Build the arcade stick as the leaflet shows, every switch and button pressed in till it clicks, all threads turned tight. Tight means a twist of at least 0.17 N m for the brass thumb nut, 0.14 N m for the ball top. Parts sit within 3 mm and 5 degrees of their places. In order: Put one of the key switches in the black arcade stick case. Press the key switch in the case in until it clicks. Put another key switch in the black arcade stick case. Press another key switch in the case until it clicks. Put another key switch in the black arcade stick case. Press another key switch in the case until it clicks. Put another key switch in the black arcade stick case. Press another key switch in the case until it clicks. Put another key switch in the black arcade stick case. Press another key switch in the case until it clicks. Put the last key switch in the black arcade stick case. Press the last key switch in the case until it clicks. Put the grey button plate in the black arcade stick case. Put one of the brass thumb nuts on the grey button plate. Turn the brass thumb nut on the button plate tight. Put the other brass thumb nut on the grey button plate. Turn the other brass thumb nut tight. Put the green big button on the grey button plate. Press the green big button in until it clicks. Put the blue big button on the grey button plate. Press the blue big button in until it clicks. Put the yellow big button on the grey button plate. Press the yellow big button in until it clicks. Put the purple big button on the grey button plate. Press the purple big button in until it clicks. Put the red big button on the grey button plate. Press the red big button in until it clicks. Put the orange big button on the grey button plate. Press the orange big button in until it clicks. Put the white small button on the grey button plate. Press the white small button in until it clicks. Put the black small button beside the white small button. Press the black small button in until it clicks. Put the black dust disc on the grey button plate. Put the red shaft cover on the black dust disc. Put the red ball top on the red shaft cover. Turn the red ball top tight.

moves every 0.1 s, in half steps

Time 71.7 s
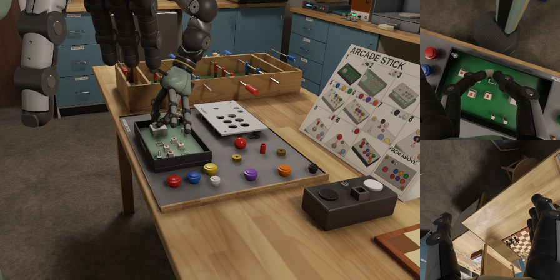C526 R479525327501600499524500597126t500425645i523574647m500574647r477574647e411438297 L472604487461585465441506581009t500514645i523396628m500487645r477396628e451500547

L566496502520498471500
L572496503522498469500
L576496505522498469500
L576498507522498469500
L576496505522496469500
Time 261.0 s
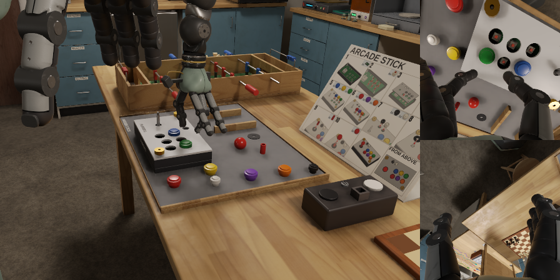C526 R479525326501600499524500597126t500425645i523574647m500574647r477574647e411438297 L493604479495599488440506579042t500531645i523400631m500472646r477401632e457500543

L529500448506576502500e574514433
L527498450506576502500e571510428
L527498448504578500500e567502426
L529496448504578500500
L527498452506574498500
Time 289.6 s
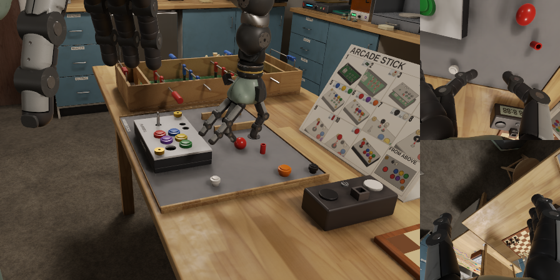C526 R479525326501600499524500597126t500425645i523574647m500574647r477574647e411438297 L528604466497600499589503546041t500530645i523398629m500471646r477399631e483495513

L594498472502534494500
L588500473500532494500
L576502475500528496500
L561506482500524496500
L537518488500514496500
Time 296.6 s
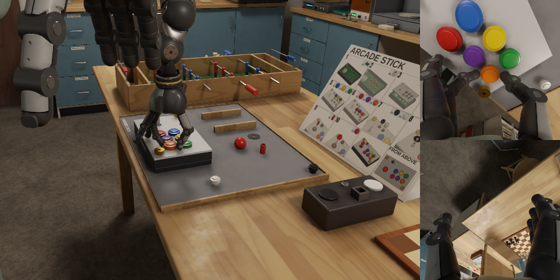C526 R479525326501600499524500597126t500425645i523574647m500574647r477574647e411438297 L480612470501600500592499460033t500526645i523421645m500476646r477415643e472496529

L498482500t500502500i500492496m500498500r500494496
L496476502i500486492r500493495
L488478505502500506500i500487491r500488491
L477486511505500510500i500487490r500490493
L475492510505500512500i500492493
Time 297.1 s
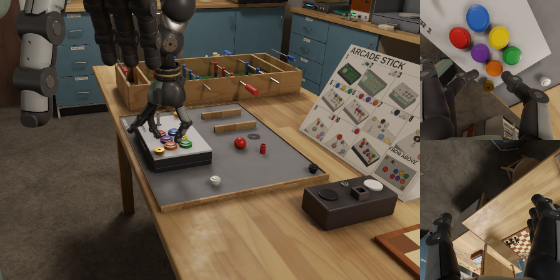C526 R478525327501600499524500597126t500425645i523574647m500574647r477574647e411438297 L478607471498600502592503460037t500528645i523406636m500474646r477405636e472494530

L475498510505500510500i500491492r500496496
L486504507504500506500r500495495
L494510502i500493494m500499501r500495495
L498512500i500493494r500495496
L498512500i500496496
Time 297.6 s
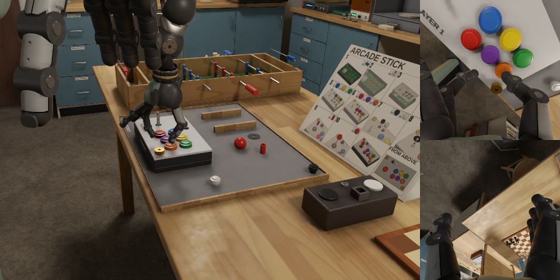C526 R478525326501600499524500597126t500425645i523574647m500574647r477574647e411438297 L475608472493600504592508461037t500528645i523399631m500473647r477398630e472495529

L498516500
L498518500t500503501
hold
Lt500506503
Lt500507503
Lt500508504
L494512504t500505503m500503500
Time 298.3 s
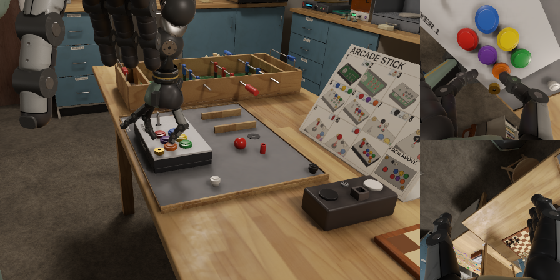C526 R478526326501600500524500597126t500425645i523574647m500574647r477574647e411438297 L476609472495600504592506461034t500524643i523397629m500473647r477397629e472495529

L494502504t500503502i500500501m500504499
L494490502t500497500i500503503m500510497r500502502
L502476496502500504500t500491498i500506505m500517495r500506505
L515468485500498502500t500488497i500506505m500517494r500506505
L536478468500492498500t500503501i500498498m500494502r500498498
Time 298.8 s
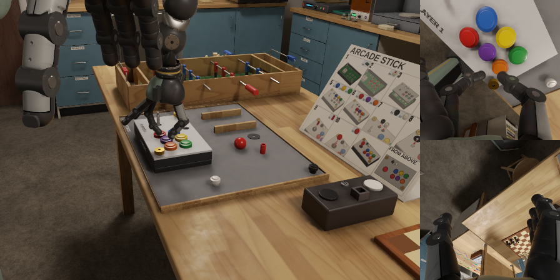C526 R479525327501600499524500597126t500425645i523574647m500574647r477574647e411438297 L477605471493600504592508461013t500519643i523402633m500488643r477402633e473493529

L553492451498486496500r500496496e535492454
L568498442498484494500e540494444
L574498437498482494500e540496438
L574498437498482494500
L572498438499482492500
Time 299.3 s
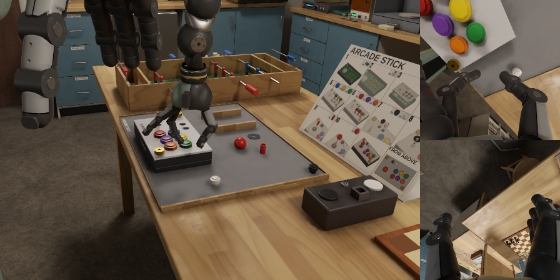C526 R479526326501600499524500597126t500425645i523574647m500574647r477574647e411438297 L495604455497600501597504476031t500525645i523398629m500477646r477398629e482492515

L564502444499484492500
L553506453498486494500
L532518472498492496500
L515530487
L504522498
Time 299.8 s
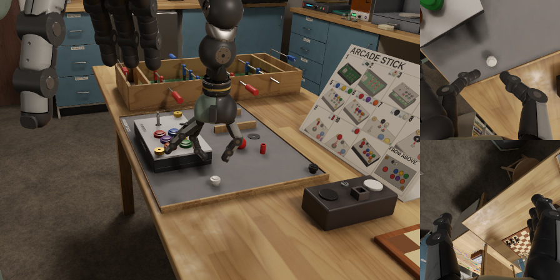C526 R479525326501600500524500597126t500425645i523574647m500574647r477574647e410438297 L508608445501600500599500486031t500526645i523398629m500476646r477398629e487496503

hold
L498498502
hold
L498500500
L498516500
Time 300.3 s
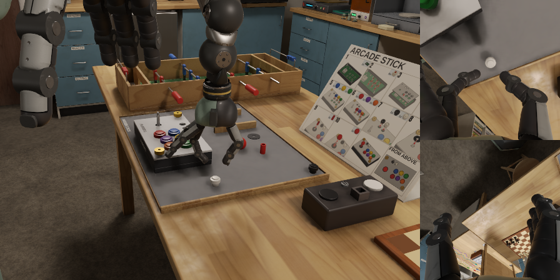C526 R478525326501600500524500597126t500425645i523574647m500574647r477574647e410438297 L508610445501600500599499485031t500526645i523398629m500476646r477398629e487497503

L498532500
L498540502
L498542502
L498536502
L498526502
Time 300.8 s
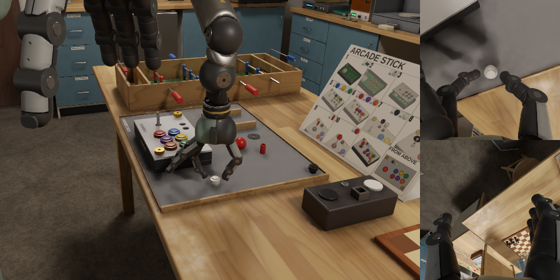C526 R479525326501600499524500597126t500425645i523574647m500574647r477574647e411438297 L508620445501600500599499486031t500526645i523398629m500476646r477398629e487503501

L498512500
hold
hold
L498500500t500499500m500501500
Lt500496500m500505500
hold
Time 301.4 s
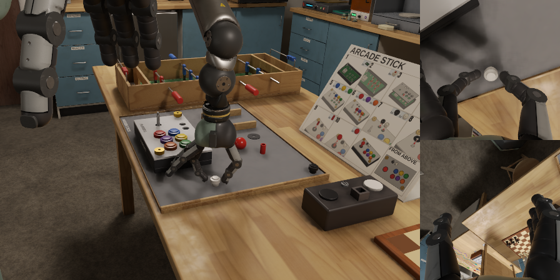C526 R478525326501600500524500597126t500425645i523574647m500574647r477574647e410438297 L508622445501600500599499485027t500524645i523398629m500479646r477398629e487504500

Lt500496500m500505500
Lt500496500m500505500
L498496502t500496500m500504500
L498480502t500501500m500501500
L498460502t500497499i500501501m500507498r500501501e504474502
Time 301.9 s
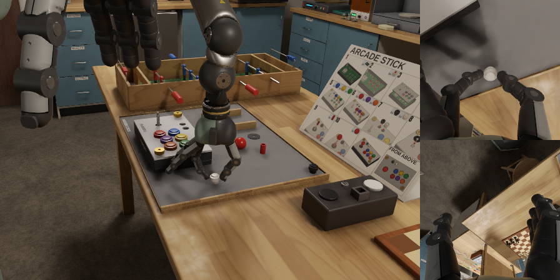C526 R479525326501600500524500597126t500425645i523574647m500574647r477574647e410438297 L508619445501600500599499486022t500521645i523398629m500482647r477398629e487503501

L496438508t500493498i500504504m500513495r500503503
L491420521t500489496i500506505m500516493r500506505
L483422549i500506505m500514494r500506505
L473436574500502502500t500489496i500506505m500515494r500506505
L466464594500504502500i500507505r500506505
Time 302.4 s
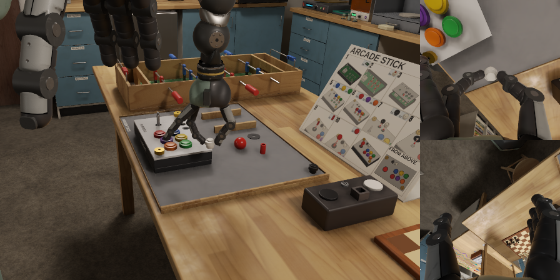C526 R478525326501600500524500597126t500425645i523574647m500574647r477574647e410438297 L504601457501600500599499484018t500520644i523405635m500484646r477404635e482492514

L464486602500506500500r500507505
L463496604502506500500i500506504r500507504
L464498602502504500500i500507504r500507504e437492578
L464500602500504500500i500507504r500507504e429492574
L464500602500504500500r500507504
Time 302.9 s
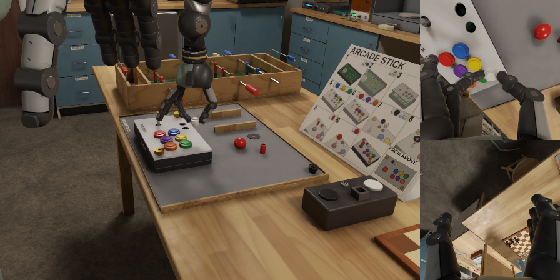C526 R479525326501600500524500597126t500425645i523574647m500574647r477574647e411438297 L494600486501600500598499480018t500520644i523415642m500484646r477415641e464489538

L464500598500506500500i500505502r500507504
L466504590i500504502r500506503
L478518557502502500500i500504502
L488532527i500504502r500503501
L496522508
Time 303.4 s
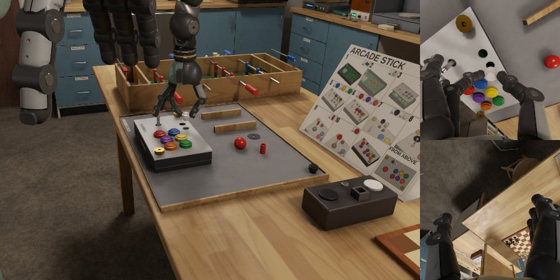C526 R478525327501600499524500597126t500425645i523574647m500574647r477574647e411438297 L488605503501600501597500477018t500520644i523421645m500484646r477422645e449491549

L498506500e500510498
L498498498500500500500
hold
hold
hold
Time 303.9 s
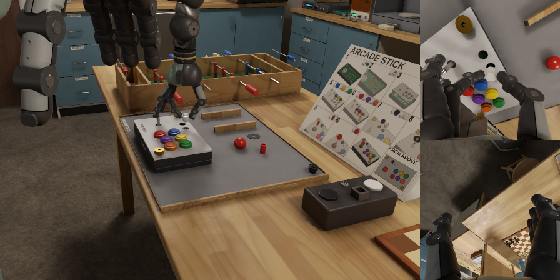C526 R478525327501600499524500597126t500425645i523574647m500574647r477574647e411438297 L488605503501600501597500477018t500520644i523422645m500484646r477423645e449493549

hold
L500498498
L500498496
hold
hold
hold
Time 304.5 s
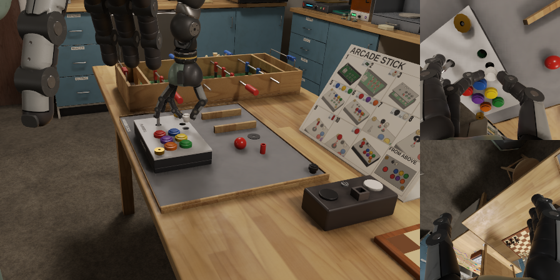C526 R479525327501600499524500597126t500425645i523574647m500574647r477574647e411438297 L488605502501600501597500477018t500520644i523422645m500484646r477423645e449493549

L496510500
L494520500
L496520498
L498514496
L498510496
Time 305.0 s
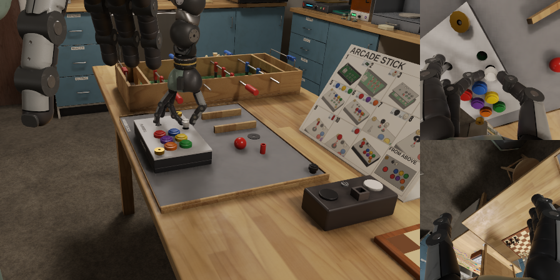C526 R479525327501600499524500597126t500425645i523574647m500574647r477574647e411438297 L488609502501600501597500477018t500520644i523422645m500484646r477423645e451494548

L496508496
L496508496
L496506498
hold
L498500500
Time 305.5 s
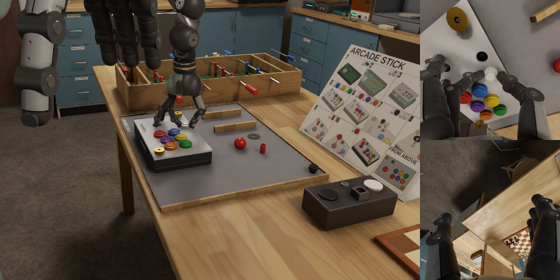C526 R479525327501600499524500597126t500425645i523574647m500574647r477574647e411438297 L488612502501600502597500477018t500520644i523422645m500484646r477423645e452494548

hold
hold
L498498498t500492497m500511496
L498500498t500497499m500504499
Lt500501500m500499500
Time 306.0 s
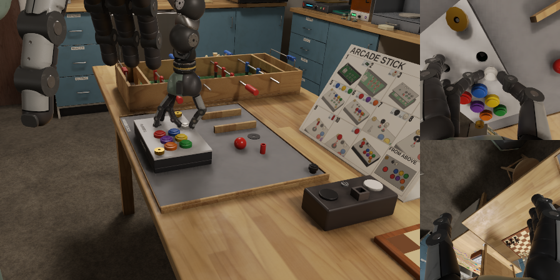C526 R479525327501600499524500597126t500425645i523574647m500574647r477574647e411438297 L488612502501600501597500477019t500520644i523422645m500483646r477423645e452495547

hold
Lt500501500
Lt500501500m500499500
L498496498t500503500m500498500
L498490500
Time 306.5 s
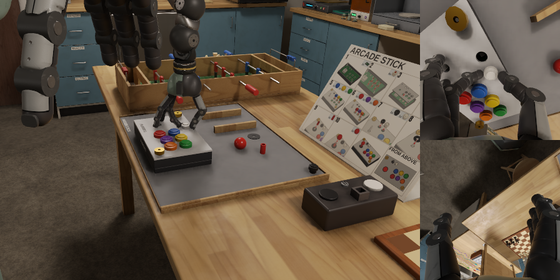C526 R479525327501600499524500597126t500425645i523574647m500574647r477574647e411438297 L488612502501600501597500477023t500523644i523422645m500481646r477423645e452495547

L496478500i500498499m500498500r500498499
L490470501500500504500i500487493m500497500r500488494
L480478505501500512500t500499500i500483490r500483491
L471492508505500516500t500499500i500483489r500484490
L480502505503500512500i500487491r500487491
